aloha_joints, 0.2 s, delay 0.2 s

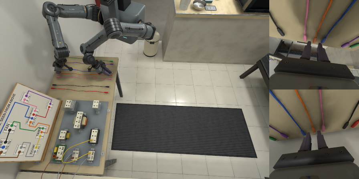R joints 121 25 -138 94 -75 1 -143, 570 -341 40, 21 -48 -85, 92 40 0, 23. L joints 127 -18 -134 92 -71 53 -69, 390 58 40, -23 51 -83, -91 -42 0, 24. Torso joints 290. Base. Camera 837 544 986, -39 -21 -90, -46 89 -1
[2.220, -0.307, -2.330, 1.612, -1.248, 0.930, -1.210, 0.25, 2.120, 0.435, -2.412, 1.647, -1.310, 0.014, -2.493, 0.25, 0.290, 0.000, 0.000, 0.000]

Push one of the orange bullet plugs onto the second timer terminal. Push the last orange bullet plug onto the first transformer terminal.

[2.166, -0.305, -2.344, 1.611, -1.226, 0.882, -1.177, 0.25, 2.073, 0.432, -2.423, 1.631, -1.282, -0.019, -2.479, 0.25, 0.290, 0.000, 0.000, 0.000]
